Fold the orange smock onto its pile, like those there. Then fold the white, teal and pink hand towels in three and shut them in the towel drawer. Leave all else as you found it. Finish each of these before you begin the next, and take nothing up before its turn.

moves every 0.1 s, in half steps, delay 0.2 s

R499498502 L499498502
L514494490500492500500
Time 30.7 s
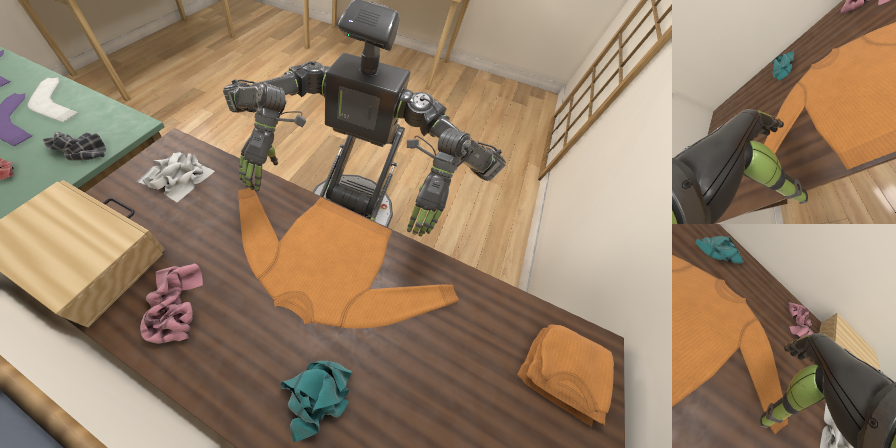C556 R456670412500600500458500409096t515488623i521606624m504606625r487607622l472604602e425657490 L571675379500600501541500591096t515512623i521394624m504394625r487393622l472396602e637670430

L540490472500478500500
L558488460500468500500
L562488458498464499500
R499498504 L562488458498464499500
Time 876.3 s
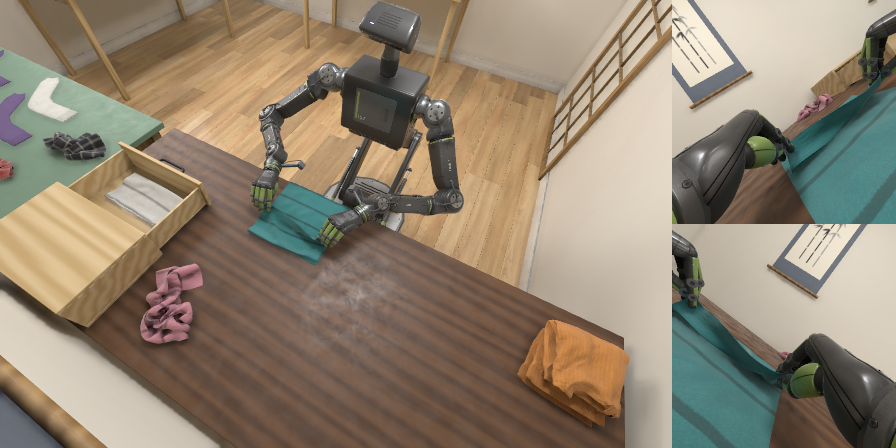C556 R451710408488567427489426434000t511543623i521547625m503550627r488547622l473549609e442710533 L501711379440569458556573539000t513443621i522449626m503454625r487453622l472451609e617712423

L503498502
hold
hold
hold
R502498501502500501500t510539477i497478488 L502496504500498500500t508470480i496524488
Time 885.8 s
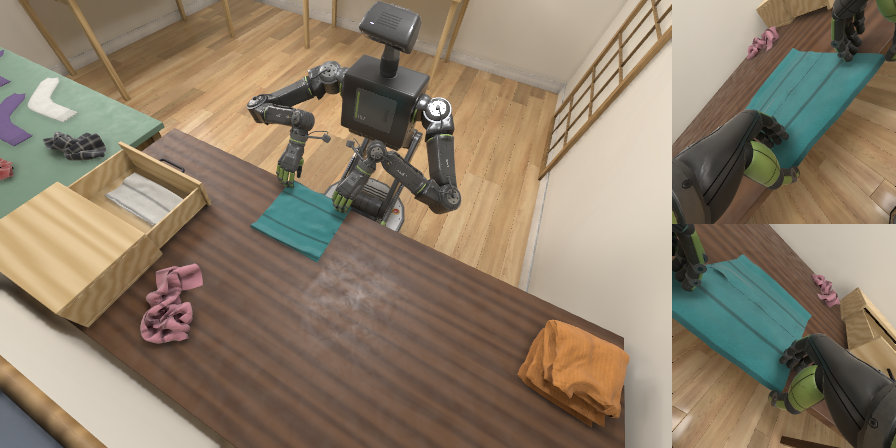C556 R473714446497600494458493410045t515517624i521577625m504577625r487578622l473579609e434692523 L520714420495600495575507566045t515483625i521423625m504423625r488423622l472420609e607697413

R503506507475510514500 L507504505480490520500
R503506507475510514500 L509506504480490520500e520536524
R503506507475510514500 L508506503480488520500
R503506507474510516500 L507508505479488522500
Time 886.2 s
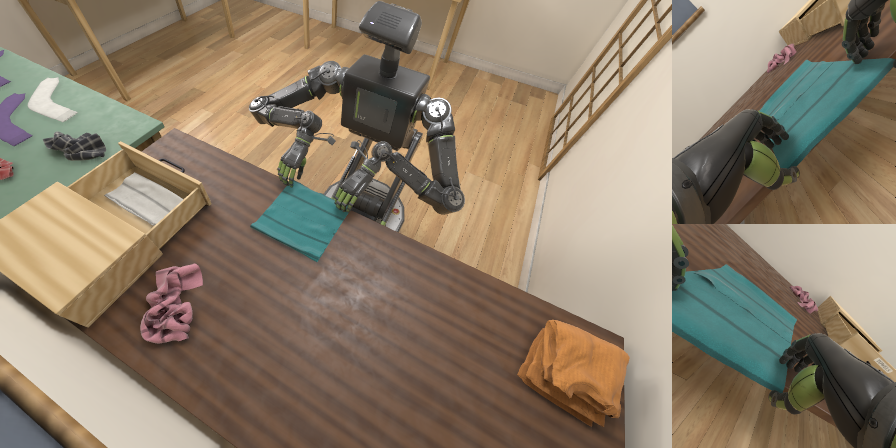C556 R473715446486596476452472417045t515517624i521577625m504577625r487578622l473579609e436697527 L521715421481596480568528568045t515483625i521423625m504423625r488423622l472420609e612702416

R504506505474510516500 L505506503478490521500
R503508502476506517500 L506506502478496521500
R502508504476502517500e506514519 L504508501478502521500
R504508505476500517500 L504510501478506521500
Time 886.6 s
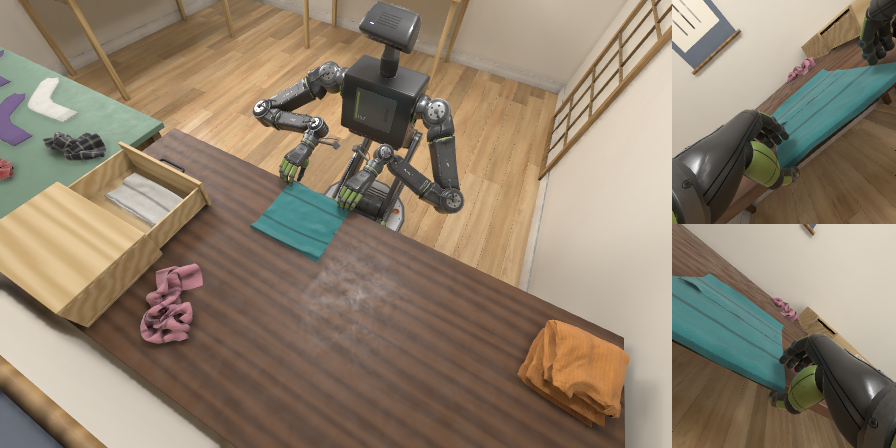C556 R472716447473588460450452428045t515517624i521577625m504577625r487578622l473579609e438702530 L522717421469588463556548567045t515483625i521423625m504423625r488423622l472420609e616710421

R504508505474500519500 L503508502478506521500
R502506501474500519500 L503506500478506521500e538504520
R500506497474500516500 L501506496478506521500
R496504492477496515500 L495504489479504519500
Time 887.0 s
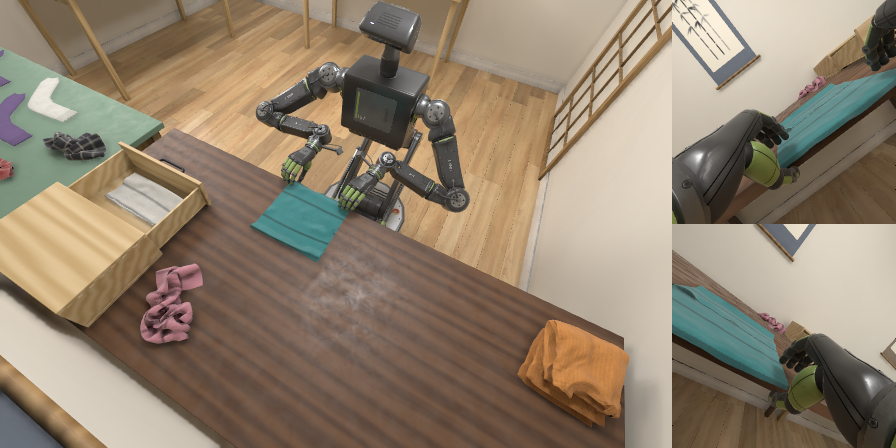C556 R473718447462575445457433439045t515517624i521577625m504577625r487578622l473579609e440706534 L522718421455575451550567556045t515483625i521423625m504423625r488423622l472420609e625713426

R494500488481494513500 L493502485482500514500
R494498491487494508500 L495500489489500509500
L498498496
R500498500500500500500
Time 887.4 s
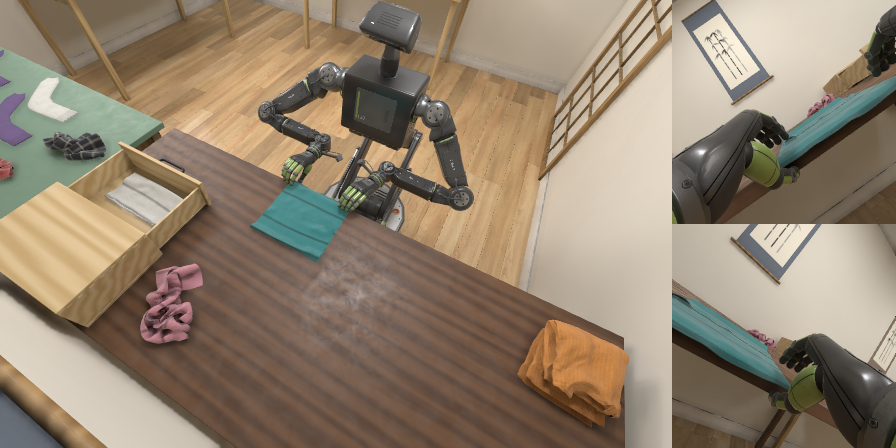C556 R472718445456559433467420450045t515517624i521577625m504577625r487578622l473579609e441708538 L521719418444560442541580543045t515483625i521423625m504423625r488423622l472420609e630714429

hold
hold
Lt500499499
hold
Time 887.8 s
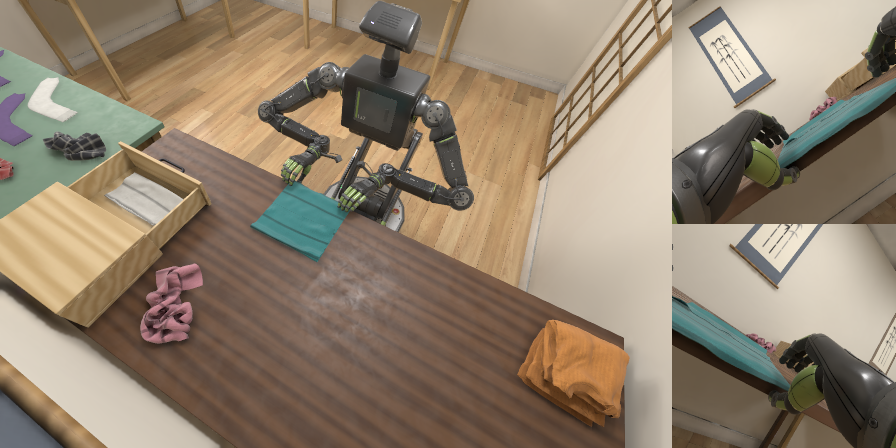C556 R472718445456558431469418452046t515517624i521577625m504577625r487578622l473579609e441708539 L521719418443558441540582542046t515484625i521423625m504423625r488423622l472420609e630714430

Ri500495500m500496500r500494500l500495500 L500498500t500499500i500505500m500505500r500506500l500505500
R502498501 L502498501
R502496504i500495500m500495500l500495500 L503496502t500500501i500505500l500505500
R504496505i500495500m500496500r500494500l500495500 L503496502i500505500m500505500r500506500l500505500
Ri500495500m500496500r500494500l500495500 L503498502i500505500m500505500r500506500l500505500
R503498502i500495500m500496500r500494500l500495500 L503498502t500500499i500505500r500506500l500505500
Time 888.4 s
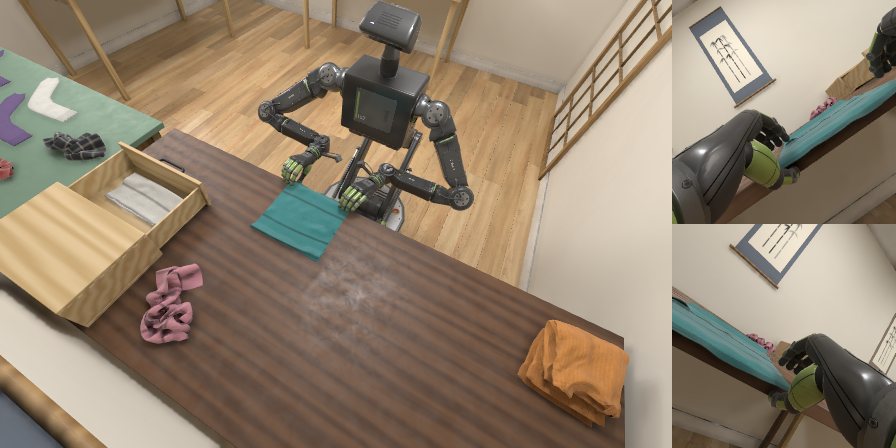C556 R472718445456558431469418452041t515517624i521572625m504573625r487572622l473574609e441708539 L521718418443558441540582542041t515484625i521428625m504428625r488429622l472425609e631714430

R502496504i500495500m500496500r500494500l500495500 L502498504i500505500m500505500r500506500l500505500
R504496505i500495500m500496500r500494500l500495500 L504498505i500505500m500505500r500506500l500505500
Ri500495500m500496500r500494500l500495500 Li500505500m500505500r500506500l500505500
R503498502i500495500m500496500r500494500l500495500 L503496502i500506500m500505500r500506500l501505500
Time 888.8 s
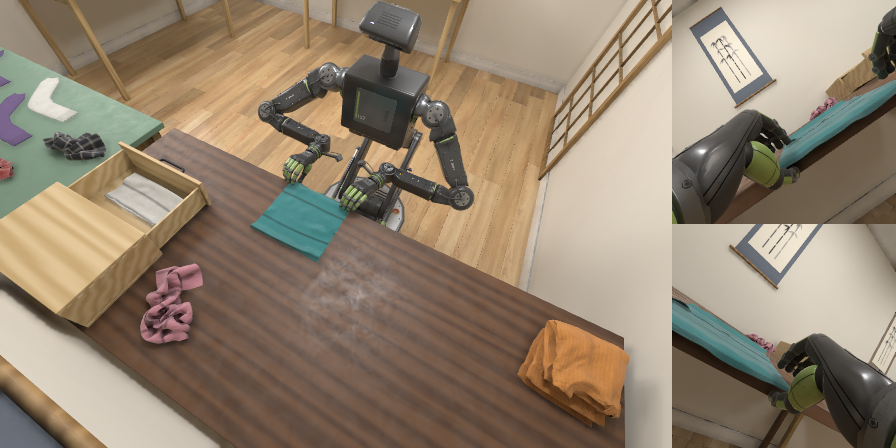C556 R472717446456558431469418452036t515517624i521566625m504568625r487565622l473569609e441708539 L521718419443558441540582542036t515484624i521434625m504433625r488435622l472431609e631714430

R503496502i500495500m500496500r500494500l500495500 L503496502i500506500m500505500r500506500l501506500
R504496505i500495500m500496500r500494500l500495500 L503496502i500506500m500505500r500506500l500505500
Ri500495500m500496500r500494499l500495500 L503496502i500506500m500505500r500506499l500505500
R502498504i500495500m500496500r500495499l500495500 L505496503i500506500m500505500r500505499l500505500
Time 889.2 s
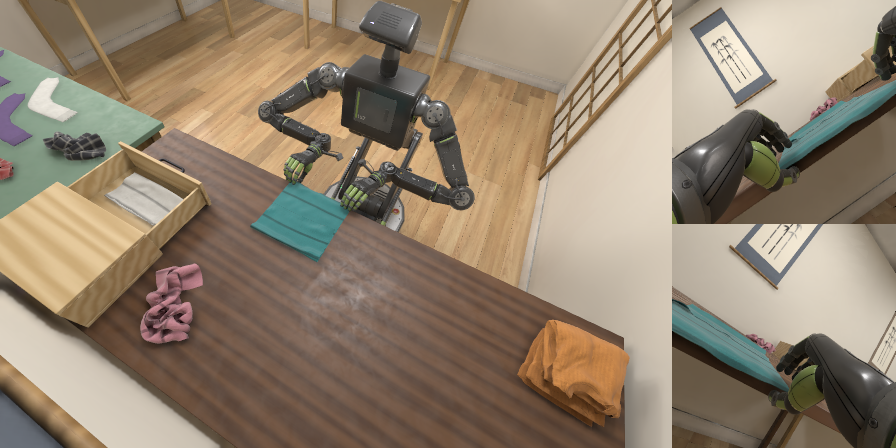C556 R473717447456558431469418452030t515517624i521560625m504564625r487558622l473563609e441708539 L522718419443558441540582542029t515484624i521440626m504439625r488443622l473437609e631714430

R502496504i500495500m500495500l500495500 Li500506500m500505500l500505500
R503496502i500494500m500495500l500495500 L502498504m500505500r500501500l500505500
R503496502m500495500 Lt500491500i500504499m500501500
R502498501m500495500 Lt501477497i499510496m500504498
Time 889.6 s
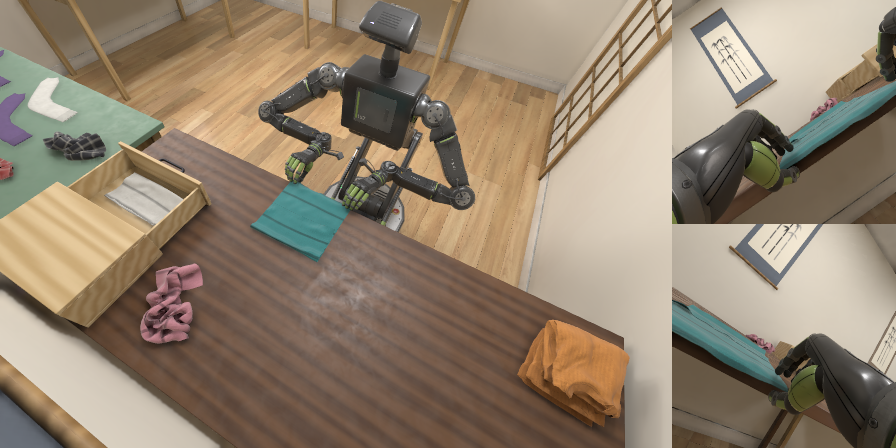C556 R473717448456558431469418452025t515517624i521554626m504559625r487551621l473556609e441708540 L523717420443558441540582542023t515484624i521447626m504445625r488449621l472444609e632714430

Rm500495500 Lt500490501i500501500m500503500r500501500l500502500
Rt501511499i500497499m500499500 Lt500494501i500501500m500504501r500504500l500504500
Rt502525495i499491496m500497498 Lt499497501m500503501
Rt500511500i500501500m500499500 Lt500493500m500503500
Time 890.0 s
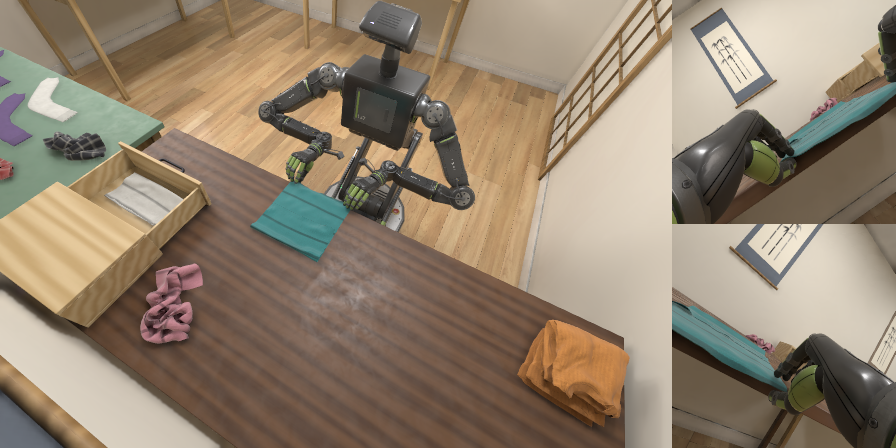C556 R474716448456558431469418452019t515517624i521550626m504552625r487551621l473553609e441708540 L523717420443558441540582542003t516470624i521453624m504450625r488449621l472447609e632714431

Rt499506501i501500500m500496501r500496500l500496500 Lt500492500
Rt499497502i501503501m500497501 Lt500494500
Rt500503500i500499500m500499500 Lt500493500
Rt502521493i498490496m501495497 Lt500492499
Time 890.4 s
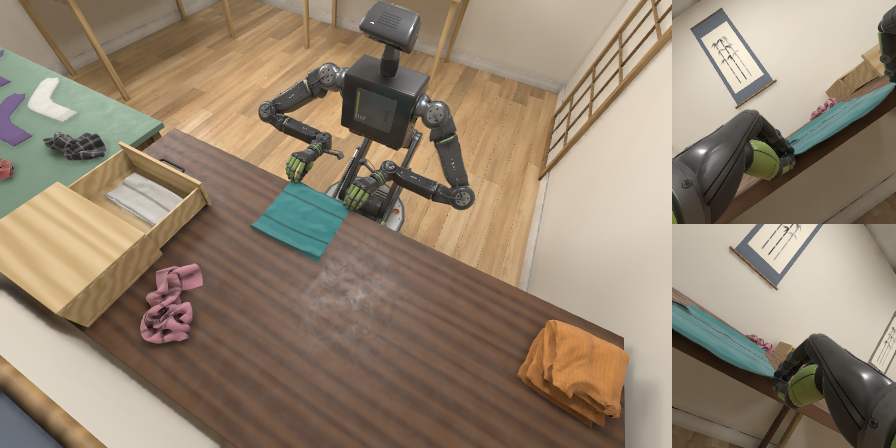C556 R474716448456558431469418452003t515531624i521548625m504550626r487549621l473551609e441708540 L523717420443558441540582542000t515466625i521452625m504452626r488453621l472451609e632714431

Rt504536484i497482491m501492495 Lt500491499
Rt505540479i497478488m501489494 Lt501488496i499505498m501504498
Ri498478488 Lt503472488i498515494m501508496
Rt506537479m501488493 L501500498t505459477i497523488m501512493
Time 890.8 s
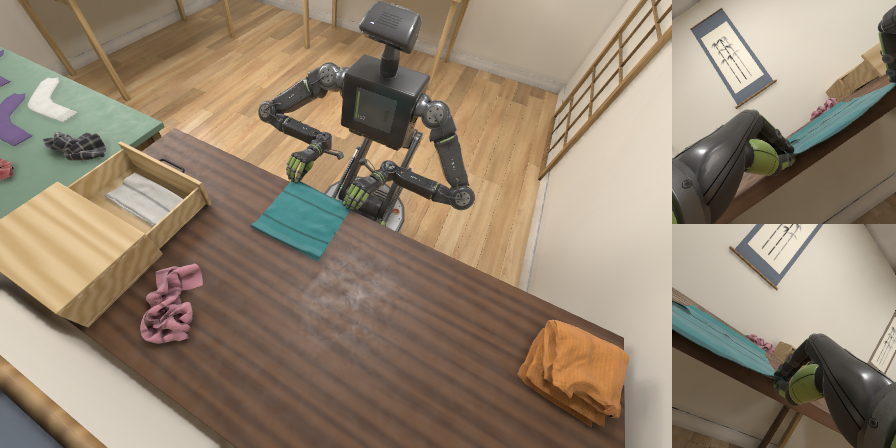C556 R474716448456558431469418452000t515537623i521547625m505548625r487547621l473549609e441708539 L523717420443558441540582542000t515463626i521450626m504452626r488453621l472451609e632714431

Rt506537479i496478487m501487493 Lt505457474i497525487m501513492
Lt504461478i496522489m501511493
Lt503467483i497519491m500510495
Lt503472486i498517492m500508495
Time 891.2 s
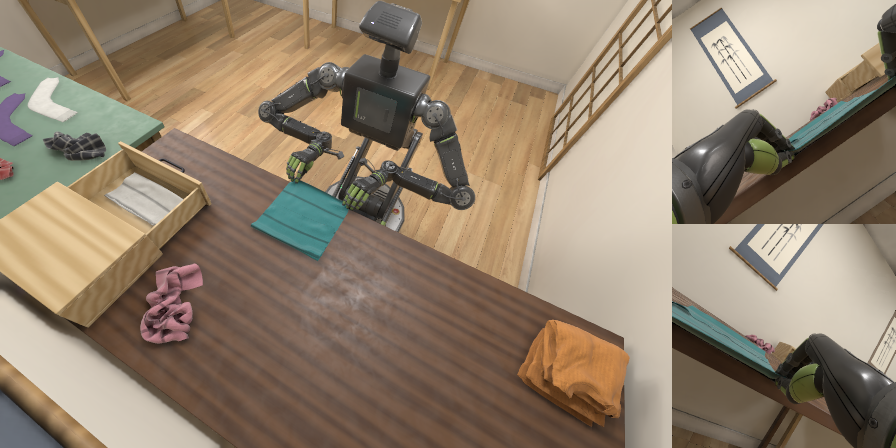C556 R474716448456557431469418452000t514540623i521547625m503548625r487547621l473549609e441708539 L523717421443558441540582542000t516459624i522451625m505453625r488453621l472451609e632714431

R500500497 L498496496t502477490i498514494m501506497
R495490489504502498500i496478488m500486493e496494482 L494486488504500498500t502482493i499511496m501504498e489488485
R491478481509506494500 L488472479506500495500t501487496i499508497m502502499
R487470476510506493500 L484466474509500491500t499490497i496506498m500502499
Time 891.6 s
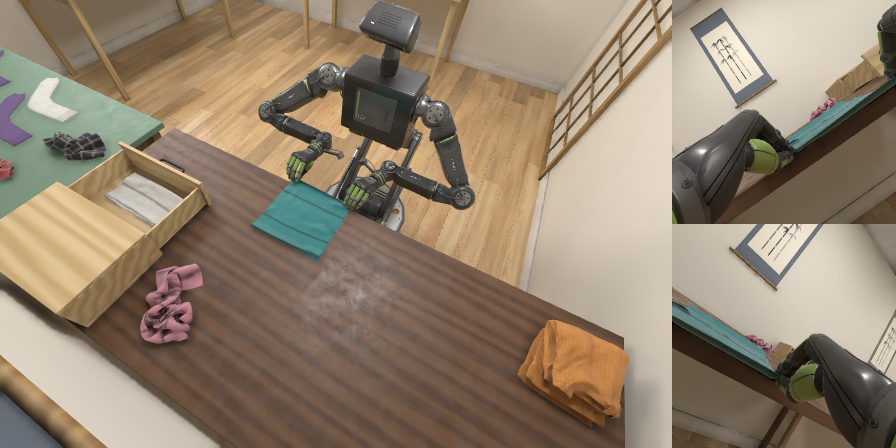C556 R474716448456558431469418452000t514540623i522547625m505548625r487547621l473549609e441708538 L523717420443558441540581542000t516459625i524452625m503454625r488453621l472451609e631714429

R487468476510506493500t506536479i496477487 L486468478509500491500t500489496
R489468477513504492500 L488468479510500490500t500488496i498508497m500503498
R488468479515502489500 L490468480514500488500t501487495i498509496
R488470479517500487500 L488470482516500484500t501485495m501503498
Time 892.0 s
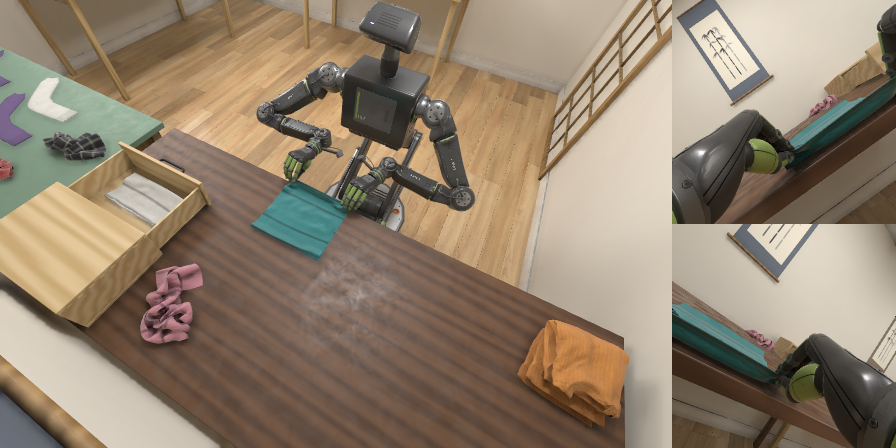C556 R471711443456564437463423448000t514541623i522547625m505546625r487547621l473549609e440707533 L520711416447564445544577546000t516459625i522451625m504454625r488453621l472451609e628710425

R488470479518500488500 L488470482516500484500t501484494i498511496m501504498
R487472481518500488500 L488472479516502484500
R488472479517500487500 L488472479514502483500t502483493i499513495
R486474478517498487500 L486474478514500483500t502482492m500505497e474460471
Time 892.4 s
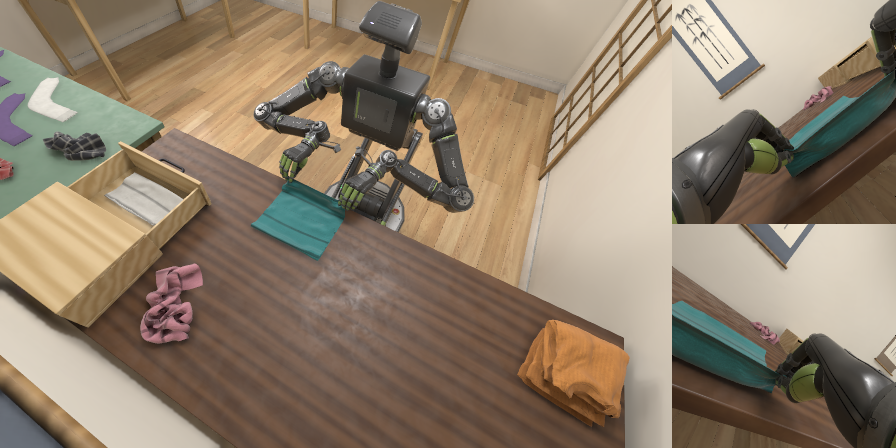C556 R468704439462577448456436438000t514541622i522548625m505546625r487547621l473549609e438701524 L517705411455576453552565555000t515458624i521449626m504453625r488453621l472451609e621702417

R485474477518496488500 L486474478515500486500t502481492i498514494m500506497e473458476
R486476475518494488500 L486476475515500486500t501479491
R486478475518494488500 L484478474516500484500
R484478474518494488500e492468480 L484478474516500484500
